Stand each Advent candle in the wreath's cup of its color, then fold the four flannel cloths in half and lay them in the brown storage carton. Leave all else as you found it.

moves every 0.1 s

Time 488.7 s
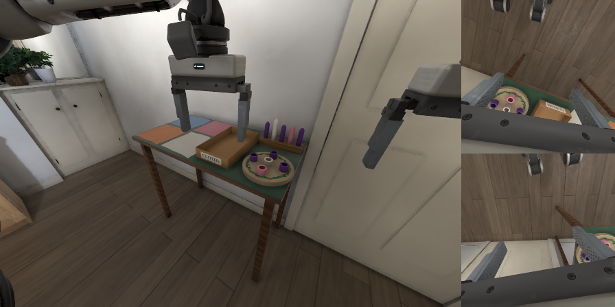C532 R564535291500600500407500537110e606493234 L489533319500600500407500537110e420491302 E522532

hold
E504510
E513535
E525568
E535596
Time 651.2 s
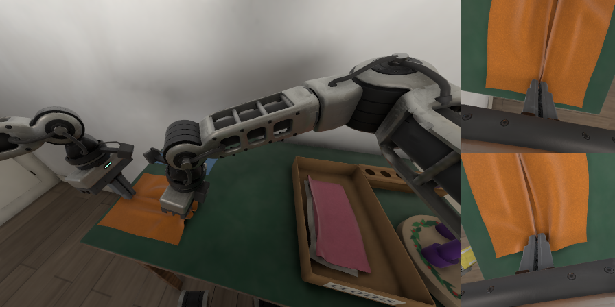C541 R470592299481598505524500597003e551521305 L430591309519598496476501403003e373532257 E500541

R500501500500500500497
hold
hold
R501497501500500499504 L499498500
R501493501 L499493500
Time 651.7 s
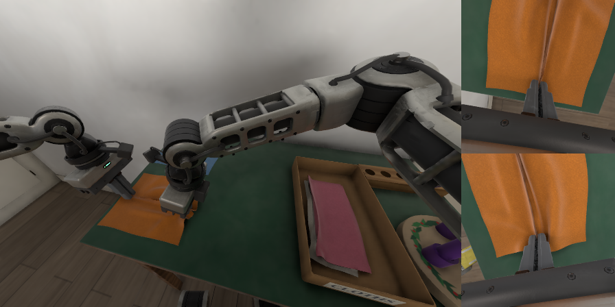C541 R471591299481598505524500597002e551521305 L430591309519598496476501403003e373532257 E500541

R500487500 L499487501
R500482500 L499482501499500501500
R501479500 L500479501
R502477500 L500477501
R502476500 L501477500
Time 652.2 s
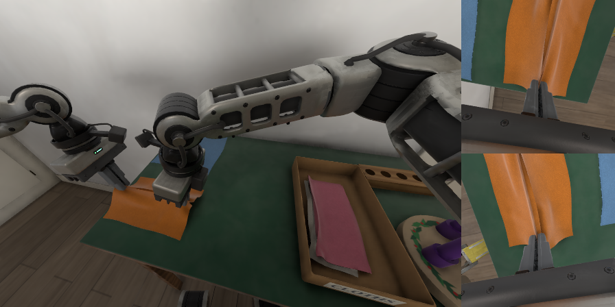C541 R471580299481598505524500597002e552516304 L431580309518598495476500403003e373530257 E500541

R503477501 L502477500
R505477501 L503477501e503490505
R506477501 L504476502
R506477501499500499500 L505477502
R507478502 L506478502
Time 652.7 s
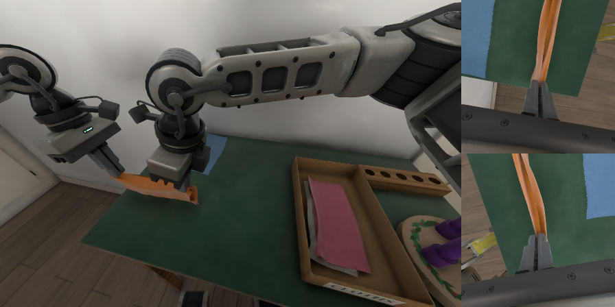C541 R473568300482598504524500597002e555511302 L433568310518598495476500403003e374526260 E500541

R507481502 L505480502
R506484501 L505484501
R505489501 L504488501
R504492501 L502492501
R502496500
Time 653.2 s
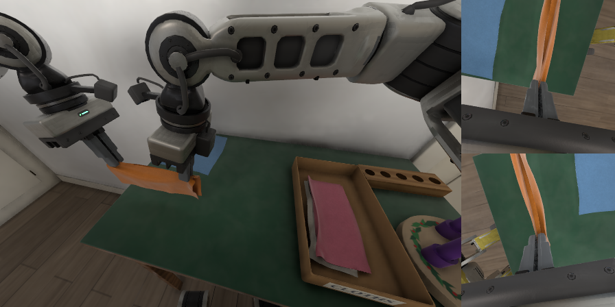C541 R476561301482598504524500597002e558508301 L435561310518598495476500403003e376524263 E500541

hold
hold
hold
hold
hold
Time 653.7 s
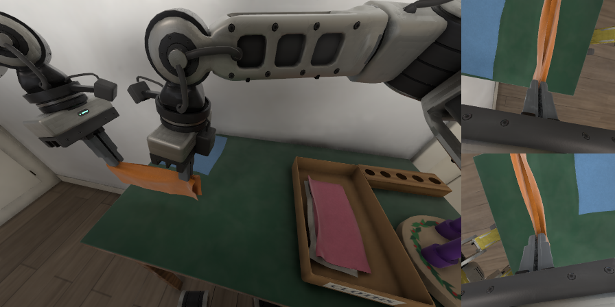C541 R476561300482598504524500597002e558508301 L435561310518598495476500403003e376524263 E500541

hold
B500500497
B500500488
B500500474
L500500501 B500500460
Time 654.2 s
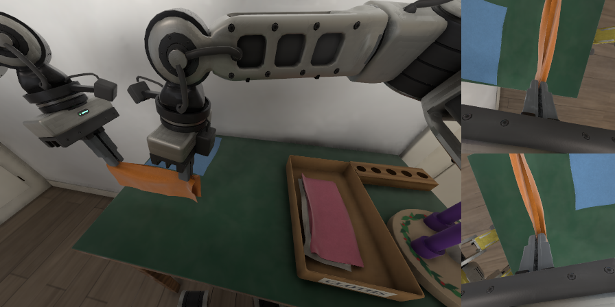C541 R476561300482598504524500597002e556508302 L435561310518598495476500403003e375524261 E500541

R502501500 L501500501 B500500447
B500500437
B500500430
R501501500500501500500 B500500428
B500500429
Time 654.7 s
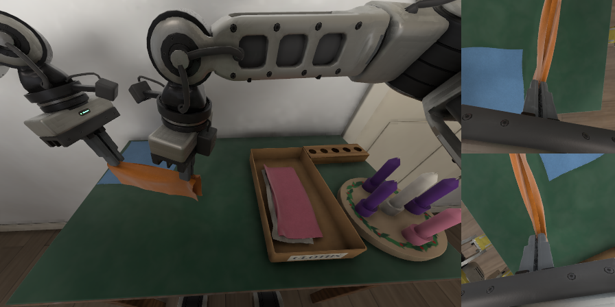C541 R476561301481598504525500597002e556508303 L436561310518598495476500403003e375524260 E500541

B500500434
B500500441
R500501499500500499500 B500500452
B500500466
B500500481
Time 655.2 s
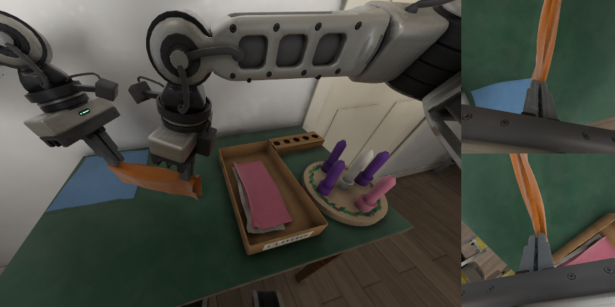C541 R476561300481598504525500597002e557508301 L435561310518598495476500403003e376524262 E500541

hold
L498501500
hold
R500501500
hold
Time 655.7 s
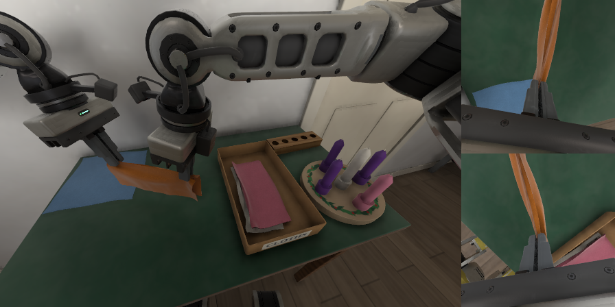C541 R476561301481598504525500597002e558508301 L435561310518598495476500403003e376524263 E500541

hold
R500500500500500500500 L500500500500500500500
hold
hold
hold
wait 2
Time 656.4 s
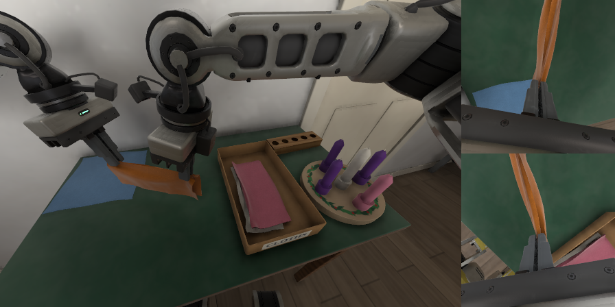C541 R476561301481598505525500597002e558508301 L435561310519598495476500403003e376524263 E500541

R503499499500503500500 L504499503500503500500
R506498498500505500500 L508497506500506500500
R510496498500508500500 L514495510500509500500
R513494497500511500500 L518494512500511500500
R515493496500514499500 L521493514500513500500
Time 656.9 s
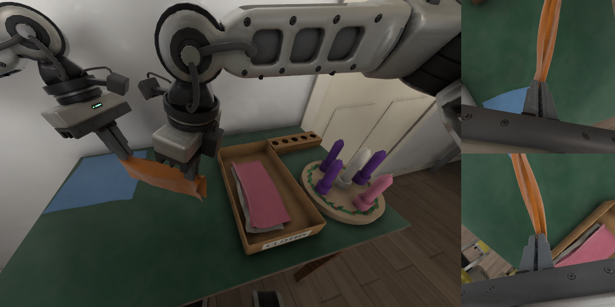C541 R479559300482598507536500593002e562506300 L441559314518598493465500407003e380522270 E500541

R515493496500515499500 L523493515501515500500
R515493496500515500500 L525493516501516500500
R515492496500515500500 L526493516500516500500
R514492496500515500500 L527492515500515500500
R514493497500516499500 L527493515501515500500
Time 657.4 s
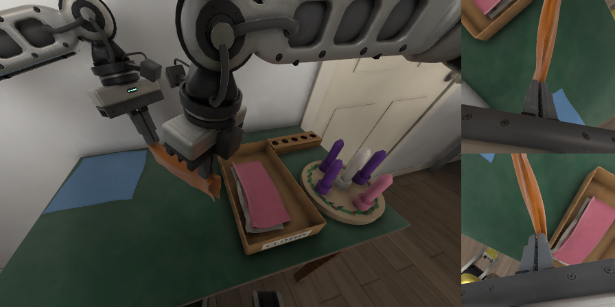C541 R487555298484598512560500580002e568500297 L454555322516598488440500420003e392519284 E500541

R515495497499516499500 L529495514501516500500
R517496496499515500500 L531497512500516501500e531492521
R518498495500515500500 L534498511500515501500
R519499495500516500500 L536499510501515500500
R519501496500516499500 L536500509501516499500
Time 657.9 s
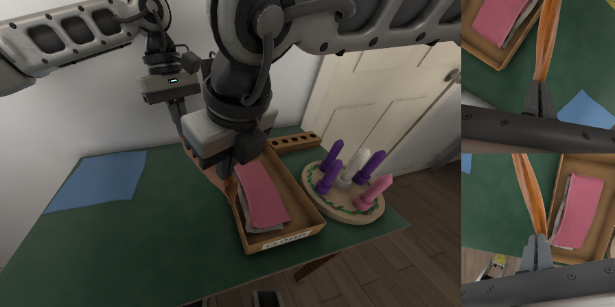C541 R496553296488598516581500559002e574497293 L472554329511598484419499441003e409516296 E500541

R519500496499515499500 L537500508501516499500
R518500496499515500500 L538500508501515500500
R518500497500515500500 L538500508500515500500
R521501499500514500500 L539501507500514500500
R525503500500513500500e520499489 L541503507501513500500
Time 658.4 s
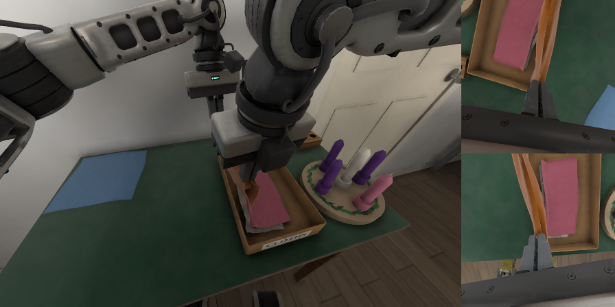C541 R507554294493598518594500534002e582495289 L493554333507598481406500466003e431515303 E500541

R531506502500509500500e528504487 L542507507501509500500
R537509504e535512485 L542510507501504500500
R541511505499501499500e539518482 L542511507
R541512506e539520480 L542511507
R537511505 L537511506
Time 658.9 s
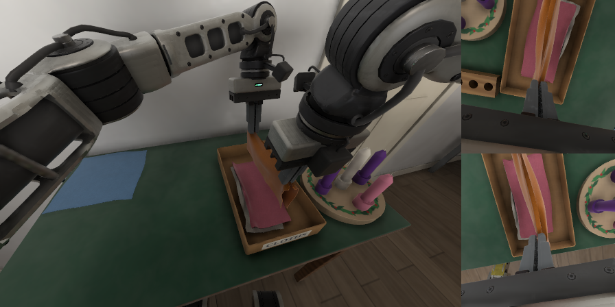C541 R526558296495598518597500526003e601502280 L515558336505598481403500474003e457517302 E500541

R532509504 L531509505
R523507503 L523507505
R516504502 L515504504
R508502501 L507502502
hold
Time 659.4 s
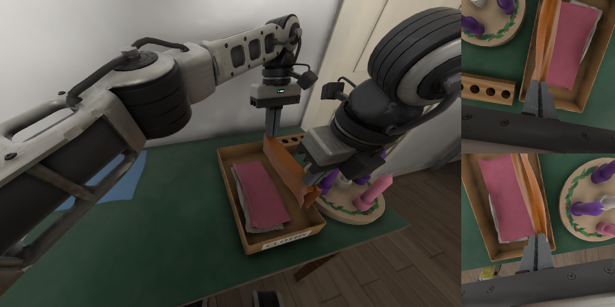C541 R537562298495598518596500526003e610509273 L526562338505598482403500474003e473519297 E500541

hold
hold
hold
R500504500 L500503501
R500508500 L500508501
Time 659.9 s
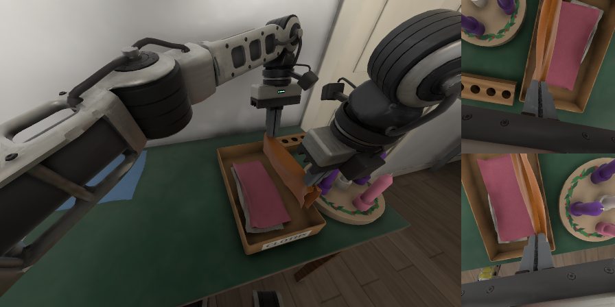C541 R537562298495598519596500526003e611509273 L527562338505598482403500474003e474519297 E500541

R500512500 L500513501
R499515500500501500500 L499515501
R496517498 L495516500500501500500
R491517497 L491517499
R486514496 L485514498
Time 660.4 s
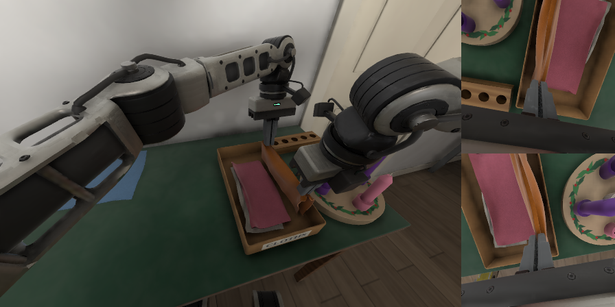C541 R536570298495598519597500525003e609512276 L525570338505598481403500475003e469523300 E500541

R482511495e485494516 L482511497
R481511494 L480510495
R481511494 L481510495
R481511494 L481511496
R480511494 L481511496
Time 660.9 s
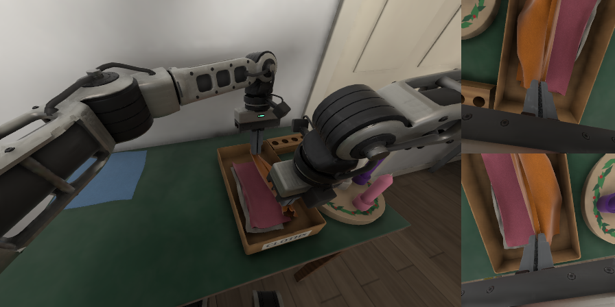C541 R527576295496598519597500525003e600510285 L516576335505598481403500475003e454526304 E500541

R480512494 L481511496
R481512494 L481511496
R482511494 L481511496
R482511494 L481511496
R484511495 L484510496
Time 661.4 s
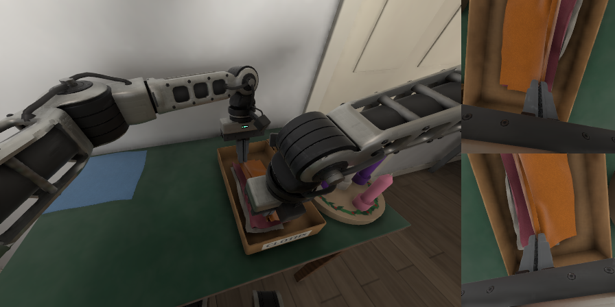C541 R517582293496598519597499525003e589511293 L506582333505598481403500475003e442529306 E500541

R487511496 L487509497
R490508497 L491508498
R493505497 L493505499e494499500
R496503498 L496502500
hold
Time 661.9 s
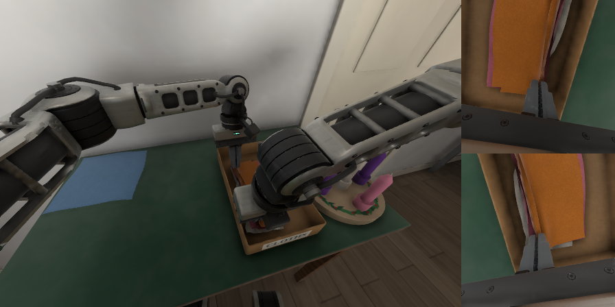C541 R513586292495598519597500525003e583513297 L502586332505598481403500475003e437530305 E500541

hold
hold
R500500499500500500522 L500500501500500500522
hold
hold
L500499499
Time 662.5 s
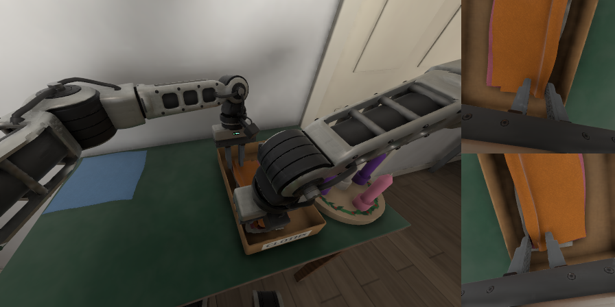C541 R513586291495598519597500525025e583513297 L502586332505598481403500475025e437530305 E500541

R499500500
hold
hold
hold
R500494500 L500494500
R500488500 L500488500
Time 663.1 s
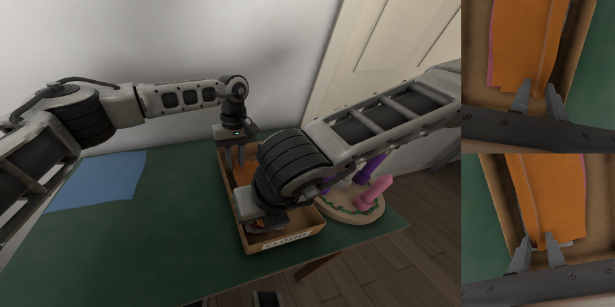C541 R513585291495598519597500525025e583512296 L502585332505598481403500475025e437530305 E500541

R500480500499499501500e505487493 L500480500501499500500
R499475501499499501508 L499475501500499500508
R497470503 L498470502
R496469504500500500506 L496469503500500501505
R495471504 L495471504
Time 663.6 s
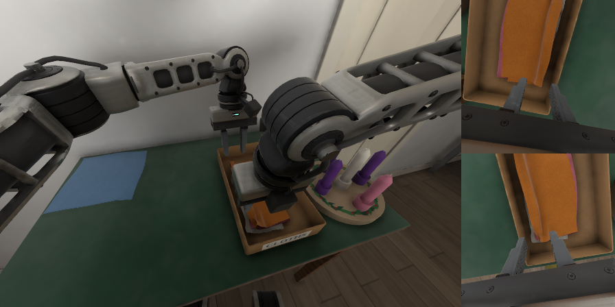C541 R512571292494598518596501526038e585505293 L501572333505598482403500474038e437523305 E500541

R495476504 L495476504500500500500
R496483503 L496483503
R498488502 L497488502
R499494501
R500498501500500500503 L500498500500500500503
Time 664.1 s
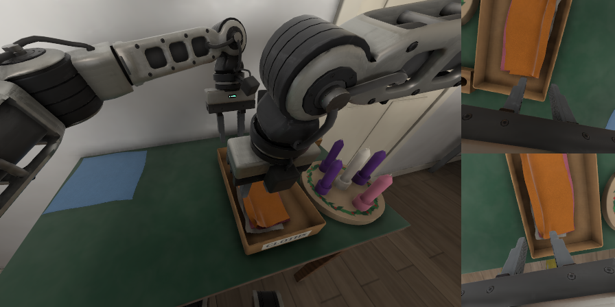C541 R510563294494598518596501526038e584502291 L499563334505598482403500474038e437519304 E500541

hold
R500501500
hold
hold
hold
B500500504
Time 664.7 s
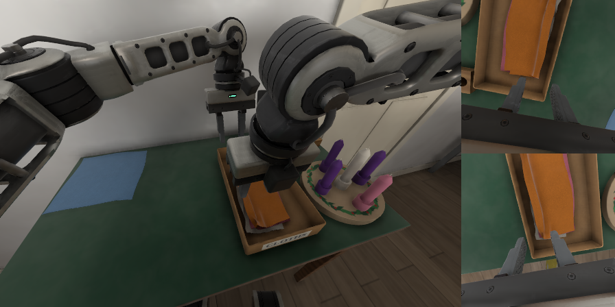C541 R510563294494598518596501526041e584502291 L499563334505598482403500474041e437519304 E500541

B500500514
B500500528
B500500543
R499500500 L499500500 B500500555
B500500564
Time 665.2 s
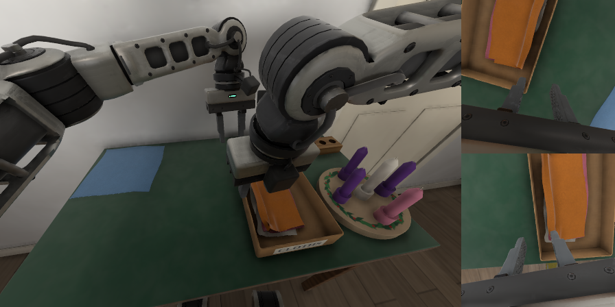C541 R510563294494598518596501526041e584502292 L499563334505598482403500474041e437519304 E500541

L499500500 B500500570
B500500573
B500500572
B500500568
B500500560
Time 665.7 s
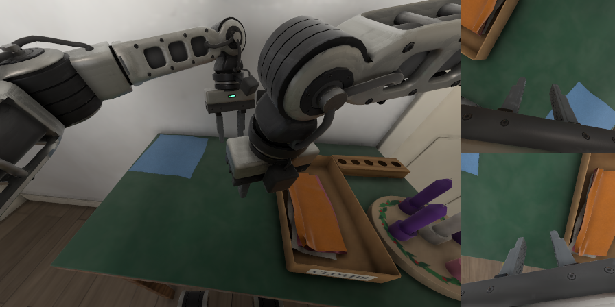C541 R510563294494598518596501526041e584502292 L499563334505598482403500474041e437519304 E500541

B500500549
B500500536
L501500500 B500500522
hold
R501500500 L501500500
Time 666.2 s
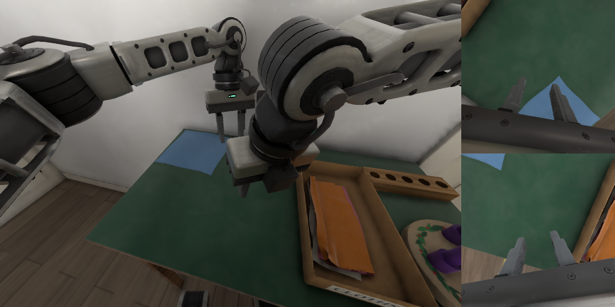C541 R510563294494598518596501526041e584502292 L499563334505598482403500474041e437519304 E500541

L501500500
hold
hold
R498501505500497500500 L494501504500497500500
R496503512500494500500 L488503508500494500500
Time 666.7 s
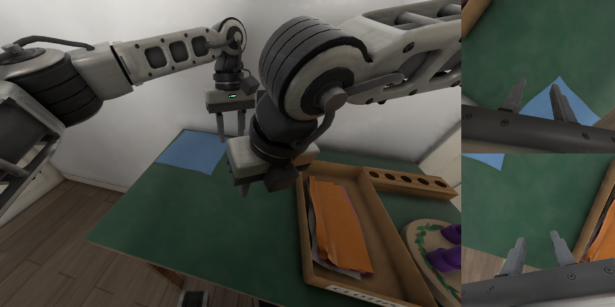C541 R510563295494598518596501528041e584502292 L498563334505598482404500472041e436519304 E500541

R494505519500491499500 L480505514500491500500
R492505524501488499500 L475506517500488500500
R490506528501485500500 L471506520500485500500
R489507532500484500500 L468507521500484500500
R488507533500484500500 L467508521500484500500
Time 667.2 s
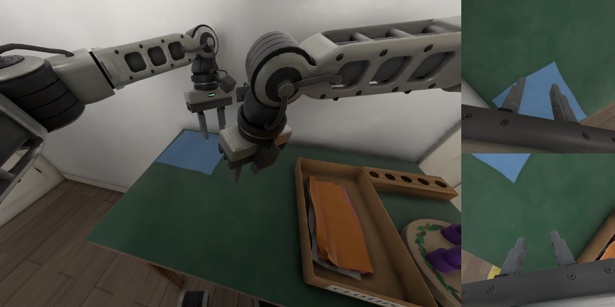C541 R505566308491598516587500550041e582508295 L485566344509598483413500451041e428521303 E500541

R487507534500483500500 L468508521500483500500
R487507534500483501500 L469507520500483500500
R487507535501484501500 L469507520500484500500
R487506536501484500500 L469507519500484500500
R486507536501483500500 L470507518500483500500
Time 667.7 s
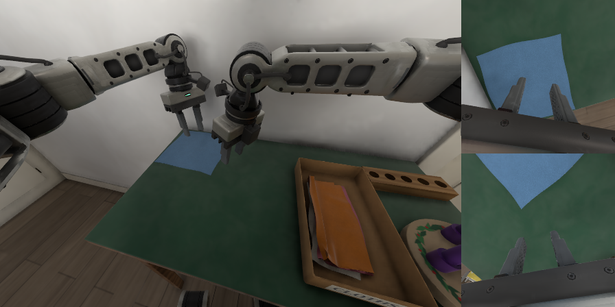C541 R498570327486598513568500573041e575515300 L468570355514598487432500426041e421524302 E500541

R485507536501483500500 L471507518500483500500
R485507537501483500500 L472507517501484500500
R484507538500483500500 L472507517501484500500
R483508537500484501500 L472508517500484500500
R484514535501485501500 L475515515500484501500
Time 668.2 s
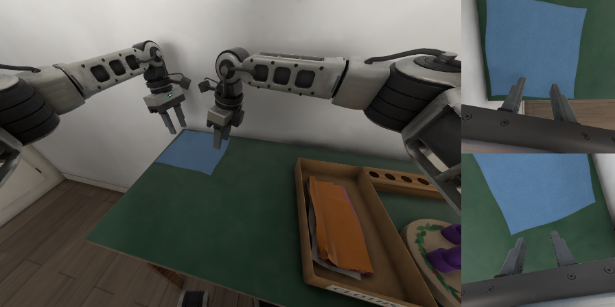C541 R490574347483598507542501591041e560522304 L452574364518598492458500409041e417526301 E500541

R486522531501486500500 L479522513500486501500
R491528519501491500500 L487528508500492500500
R496530507 L495531503
R499525502 L500525501
R499518501 L500517500
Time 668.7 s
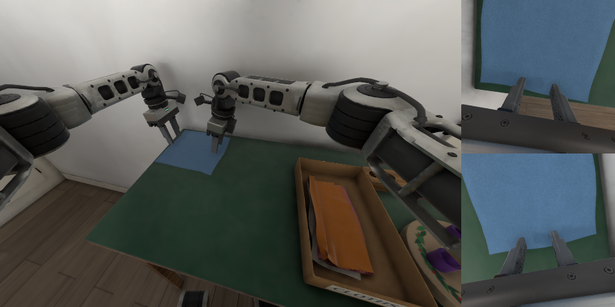C541 R486588355482598506529500596041e551531305 L446588368518598494470500405041e417533301 E500541

R500509500 L500509500
hold
hold
hold
R500501500 L500501500500499500500
R500503500 L500502500
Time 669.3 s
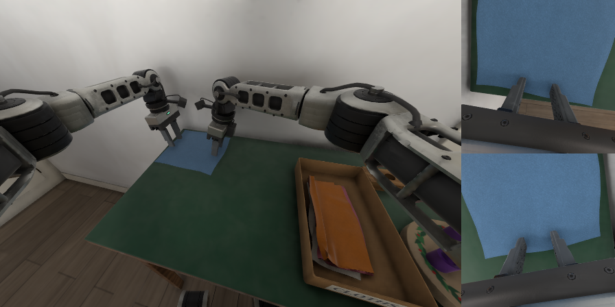C541 R486590355482598506529500596041e551532305 L446590368518598494471500404041e417534301 E500541

R500505500 L500504500
R500505500499500500500 L501505500
R500504499 L501505500
R500503499
R500502500 L500502500
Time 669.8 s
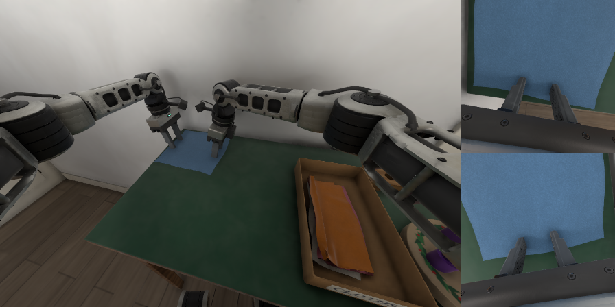C541 R486592355482598505529500596041e550533306 L446592368518598494471500404041e417535301 E500541

R500501500500500500497 L500501500500500500497
R500501500500500500496 L500501500500500500496
hold
R500501500500500500503 L500501500500500500503
hold
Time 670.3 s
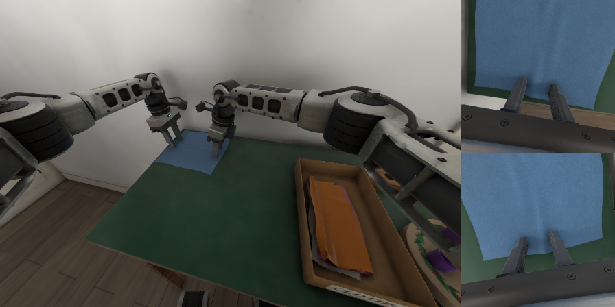C541 R486592355482598506529500596040e550533306 L446592368518598495471500404039e417535301 E500541

hold
R500501500500500500494 L500501500500500500493
hold
hold
R500501500500500500497
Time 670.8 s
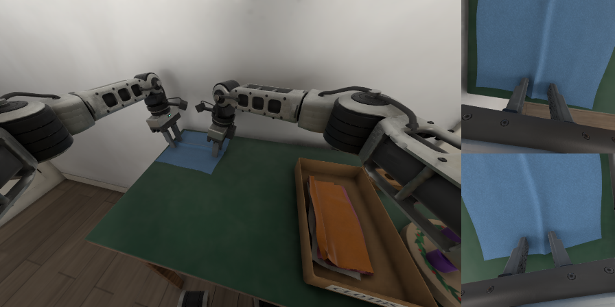C541 R486592355482598506529500596034e551533306 L446592368518598495471500404033e417535301 E500541

hold
hold
R500501501499500500496 L500501500500500500494
hold
R500501500500500500497 L500501500500500500497
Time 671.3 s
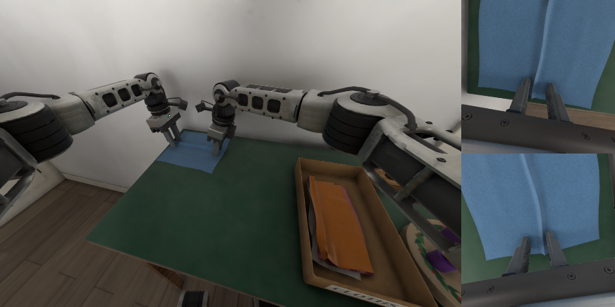C541 R486592355482598505529501596027e550533306 L446592368518598495471500404027e417535301 E500541

hold
hold
hold
R500501500500500500496 L500501500500500500496
hold
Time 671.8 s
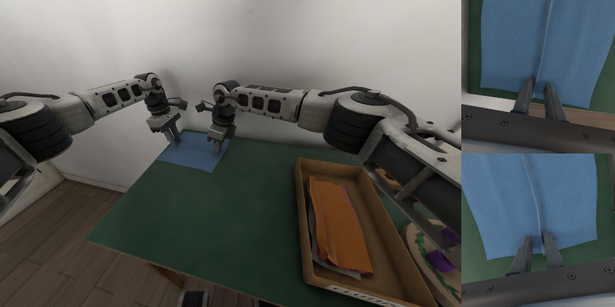C541 R486592355482598506529500596020e550533306 L446592368518598495471500404020e417535301 E500541

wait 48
R500501500500500500494 L500501500500500500493
hold
hold
R500501500500500500497
hold
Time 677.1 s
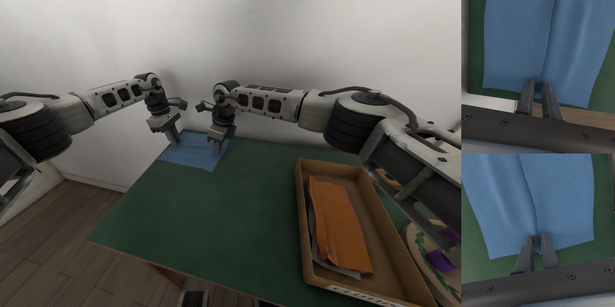C541 R486592355481598506529500596012e551533306 L446592368518598495471501404013e417535301 E500541

hold
R500501500500500500497 L500501500499500500495
R500501500500500500497
R500502501499500500497
hold
